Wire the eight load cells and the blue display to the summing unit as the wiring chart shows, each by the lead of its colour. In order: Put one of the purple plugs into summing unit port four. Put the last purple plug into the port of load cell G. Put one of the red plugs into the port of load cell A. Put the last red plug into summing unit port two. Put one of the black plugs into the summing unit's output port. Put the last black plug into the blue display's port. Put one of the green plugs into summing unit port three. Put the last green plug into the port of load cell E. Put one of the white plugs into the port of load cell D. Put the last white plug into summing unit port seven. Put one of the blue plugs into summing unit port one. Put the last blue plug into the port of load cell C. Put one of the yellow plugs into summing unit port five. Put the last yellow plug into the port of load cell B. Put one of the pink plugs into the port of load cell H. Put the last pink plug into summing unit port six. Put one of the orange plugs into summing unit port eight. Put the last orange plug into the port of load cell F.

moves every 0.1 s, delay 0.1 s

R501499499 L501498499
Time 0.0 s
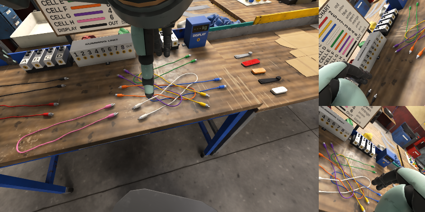C553 R497535294500600500519500598081t513490603i518589604m503590605e568488268 L401550311500600500481500402081t513510603i518411604m503410605e364546235 E511543

R501495498e499494496 L501495498
R501487497501500500500e498482488 L501487497501500500500e499488496
R500479496e497472483 L501478496e499477495
R500474495e497469482 L500473496e499472496
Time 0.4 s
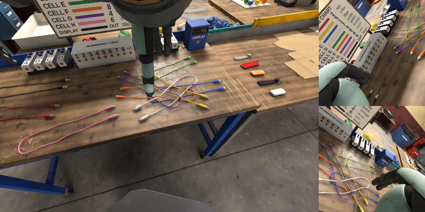C553 R497535295500600500519500598081t513490603i518589604m503590605e568488266 L401550312500600500481501402081t513510603i518411604m503410605e364546236 E511543

R501473497e498471484 L500473497e499472499
R502477500e498475489 L501477499e499475499
R502481501e498477492 L502481501e499477498
R501483502e497477493 L502482502e499478499
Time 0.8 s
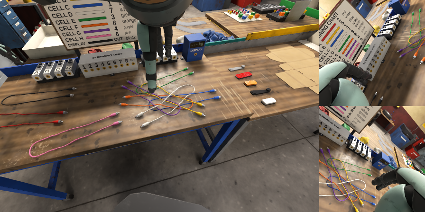C550 R498535300500600501519499598081t513490603i518589604m503590605e568486265 L402550318500600501481501402081t513510603i518411604m503410605e365545241 E511543

R501487501e497479495 L501486501e499480498
R502494500e498488497 L501493499500500500500e499490498
hold
R501499499499500500500 L501499499
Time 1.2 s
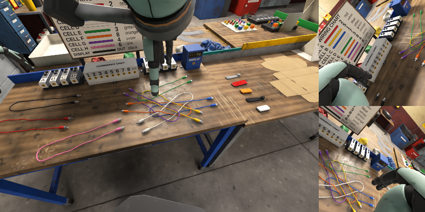C549 R499540305500600500519500598081t513490603i518589604m503590605e568485266 L403554322500600500481500402081t513510603i518411604m503410605e365545244 E511543

hold
hold
hold
R500499497500500501500
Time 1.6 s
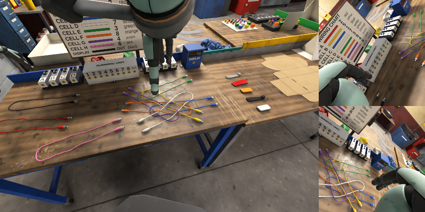C549 R499539304500600499519501598081t513490603i518589604m503590605e568485266 L403554322500600500481500402081t513510603i518411604m503410605e365545244 E511543

R499503496497500504500
R497508494492501507500e505507508 L501498499
R494511492488501511500e507509510
R491513489484502515500e510514514
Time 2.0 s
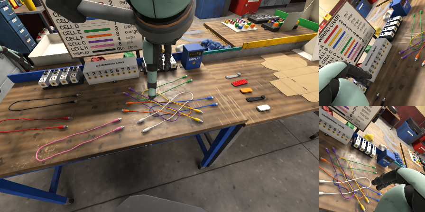C549 R497542303493599491519510598081t513490603i518589604m503590605e569487268 L403554322500600500481500402081t513510603i518411604m503410605e365545244 E511543

R488514485479503519500e514520517
R485513482475505523500e517525519
R483508480470508526500e520530521
R482500480466511529500e523535521
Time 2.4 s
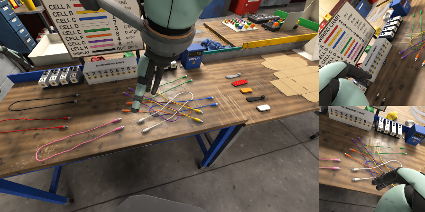C549 R490548295463584462517547587081t513490603i518589604m503590605e575495274 L403554322500600500481500402081t513510603i518411604m503410605e365545244 E511543

R482491484462514532500e527540519
R485481490457518535500e527545517
R490471501452522536500e529552515
R498465516447526536500e532557510
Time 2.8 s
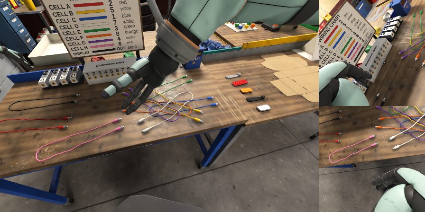C549 R481541289422524442497591542081t513490603i518589604m503590605e586511282 L403554322500600500481500402081t513510603i518411604m503410605e365545244 E511543

R510463534443529536500e532560504
R524467552438531535500e532563498
R540479567434532534500e531565491
R557499579430532533500e531566483
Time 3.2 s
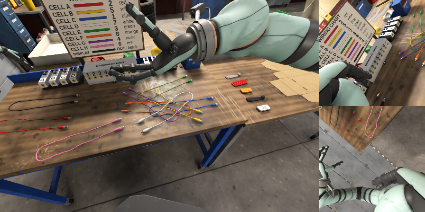C549 R486524309415448498451582470081t513490603i518589604m503590605e599535284 L403554322500600500481500402081t513510603i518411604m503410605e365545244 E511543

R572524583428532532500e529564475
R582552578426531531500e527562468
R589578564425529531500e524558461
R590597544426528530500e521552456
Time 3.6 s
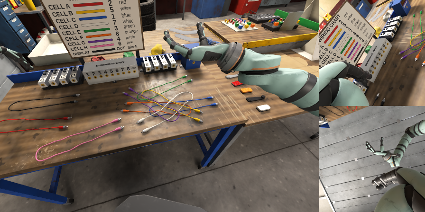C549 R519540346460468586410499457081t513490603i518589604m503590605e612561274 L403553322500600500481500402081t513510603i518411604m503410605e365545244 E511543

R586604521430527528500e518544454
R581601499437525523500e515535454
R575587484446523517500e513524456
R567569472454517510500e511514461
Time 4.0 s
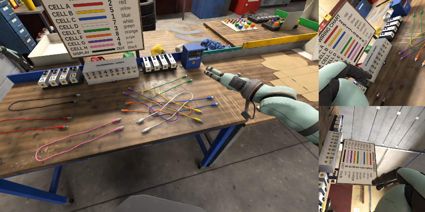C549 R557586353492553585416450523081t513490603i518589604m503590605e620579254 L403553322500600500481500402081t513510603i518411604m503410605e365545244 E511543

R559551466461511506500e510507466
R550534462468505504500e509501471
R542519461473500503500e509496475
R534508460478496503500e508494479
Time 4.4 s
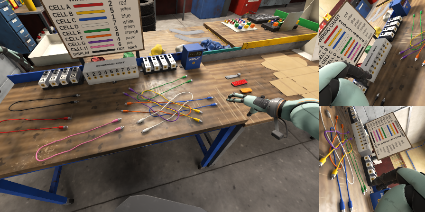C549 R581608338495589546426466558081t513490603i518589604m503590605e625583239 L403554322500600500481500402081t513510603i518411604m503410605e365545244 E511543

R527500462483493504500e507493481
R521495465487491505500e506492483
R517491468490490505500e505492486
R513489471493490505500e504494488
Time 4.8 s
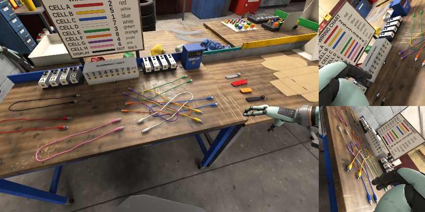C549 R591608321485596523422474556081t513490603i518589604m503590605e628580229 L403554322500600500481500402081t513510603i518411604m503410605e365545244 E511543

R510488475496491505500e503495491
R508488480497492504500e503495492
R507490485498494503500
R504492489499496503500
